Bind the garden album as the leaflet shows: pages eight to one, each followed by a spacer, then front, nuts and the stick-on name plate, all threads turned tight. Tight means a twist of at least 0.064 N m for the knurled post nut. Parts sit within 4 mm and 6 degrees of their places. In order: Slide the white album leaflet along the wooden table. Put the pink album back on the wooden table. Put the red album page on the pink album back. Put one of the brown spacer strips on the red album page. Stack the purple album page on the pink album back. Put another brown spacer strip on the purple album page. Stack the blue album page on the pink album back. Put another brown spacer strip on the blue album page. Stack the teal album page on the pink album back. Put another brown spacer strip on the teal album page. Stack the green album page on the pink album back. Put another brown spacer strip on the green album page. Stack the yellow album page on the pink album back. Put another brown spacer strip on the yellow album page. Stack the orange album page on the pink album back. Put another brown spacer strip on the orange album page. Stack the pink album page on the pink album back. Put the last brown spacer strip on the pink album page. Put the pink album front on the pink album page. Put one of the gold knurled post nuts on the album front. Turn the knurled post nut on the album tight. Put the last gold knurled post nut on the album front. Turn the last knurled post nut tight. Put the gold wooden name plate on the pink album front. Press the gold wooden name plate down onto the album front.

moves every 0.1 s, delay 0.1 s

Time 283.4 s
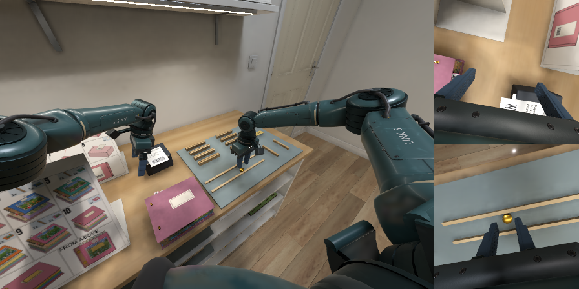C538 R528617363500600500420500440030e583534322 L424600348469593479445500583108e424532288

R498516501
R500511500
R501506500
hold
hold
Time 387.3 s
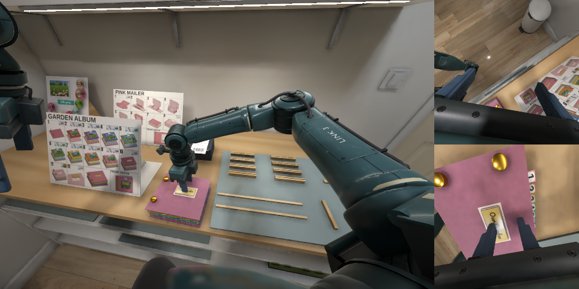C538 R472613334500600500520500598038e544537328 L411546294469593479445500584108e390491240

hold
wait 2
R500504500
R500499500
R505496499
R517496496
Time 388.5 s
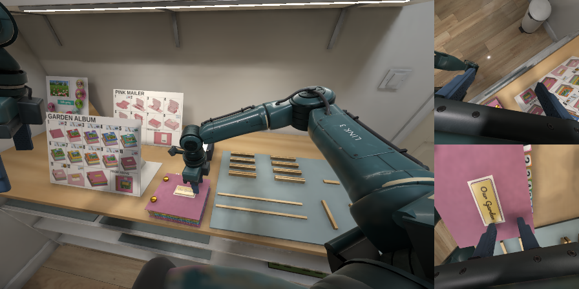C538 R484612331500600500520500598038e555533328 L411545294469593479445501584108e390491240

R498503500
R496501501
R496500501
R497500500
R498500500
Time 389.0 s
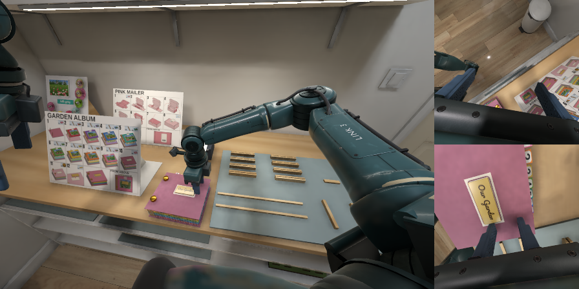C538 R483613331500600500520500598038e554534328 L411545294469593479445500584108e390491240

hold
hold
R501495501500500500522
R502489500
R503478496
R504469490
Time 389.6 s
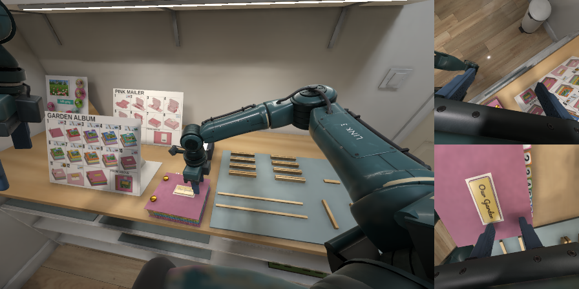C538 R483609331500600500520500598053e555532328 L411545294469593479445501584108e390491240

R507466478
R510467468
R512468462e511477495
R512468462
R511470462
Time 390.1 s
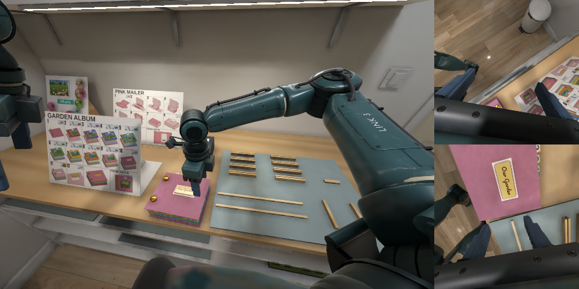C538 R488593317500600500520500598060e561522326 L411545294469593479445500584108e390491240

R511473464
R509477471499500500500
R507483479
R504491489
hold
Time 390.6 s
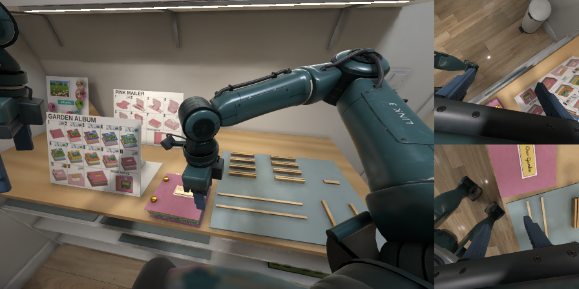C538 R492581302500600500520500598060e564516324 L411546294469593479445501584108e390491241

hold
hold
hold
hold
hold
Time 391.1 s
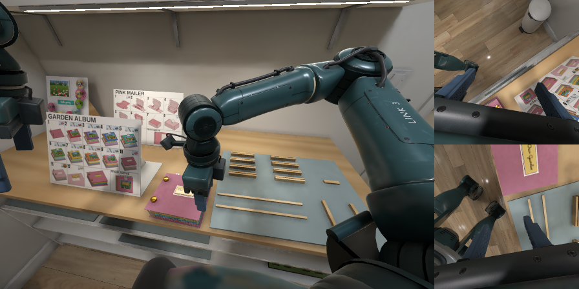C538 R493581302500600500520500598060e564516324 L411546294469593479445500584108e390491240

hold
hold
hold
hold
hold
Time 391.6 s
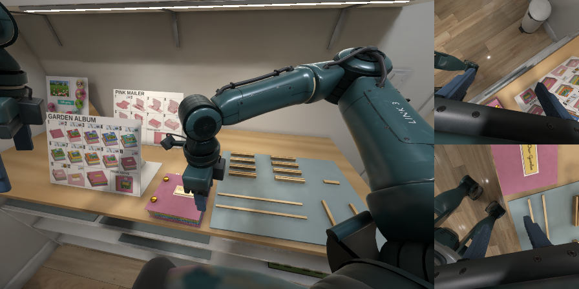C538 R493581302500600500520500598060e564516324 L411546294469593479445500584108e390491240

done
